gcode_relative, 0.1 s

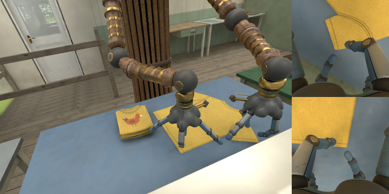R 703 -175 62, 0 0 -100, 77 -64 0, 40, tips 0 -30 179, 146 0 157, 0 30 179, -146 0 158. L 795 129 61, 0 0 -100, -100 0 0, 40, tips 0 30 179, 146 0 158, 0 -30 179, -146 0 158. Base. Camera 1093 -437 586, -81 24 -54, 35 93 -11

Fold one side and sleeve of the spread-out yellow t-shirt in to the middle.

T1 G91 G1 X0.0 Y0.1 Z-0.6
T2 G91 G1 X-0.1 Y0.5 Z-0.4
